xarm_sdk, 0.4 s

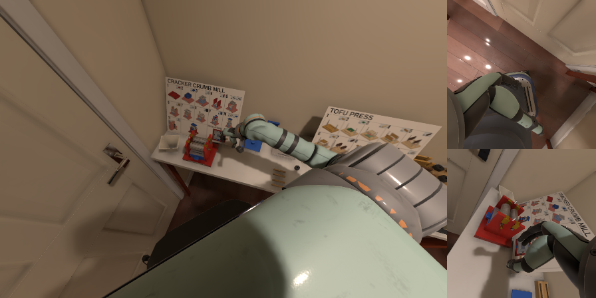R 383 -238 1006, 2 3 -100, 94 35 3, 42, tips 12 12 104, 17 67 105, 3 67 106. L 160 204 618, 53 -68 -51, 27 -43 86, 81, tips 13 10 103, 18 -89 104, 3 -90 105. Base. Head -29 57. Camera 52 -34 1562, 47 -26 -84, -48 -88 0
right.set_servo_cartesian([382.8, -238.1, 1006.0, 178.2, -1.0, 110.4])
right.set_gripper_position(446)
right.move_thumb(12.3, 12.1, 104.3)
right.move_index(17.2, 67.2, 105.3)
right.move_middle(3.5, 66.9, 105.7)
left.set_servo_cartesian([159.9, 204.4, 618.1, 120.5, -2.9, 36.5])
left.set_gripper_position(850)
left.move_thumb(12.7, 10.4, 103.3)
left.move_index(17.8, -89.1, 104.2)
left.move_middle(3.4, -89.6, 105.2)
base.move(0.0, 0.0, 0.0)
head.move(-28.6, 57.2)

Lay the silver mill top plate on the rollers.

right.set_servo_cartesian([345.8, -311.0, 981.2, 178.7, -0.6, 93.3])
right.move_thumb(12.3, 11.9, 104.3)
right.move_middle(3.5, 67.0, 105.7)
left.set_servo_cartesian([159.9, 204.6, 617.9, 120.5, -2.8, 36.5])
left.move_thumb(12.7, 10.3, 103.3)
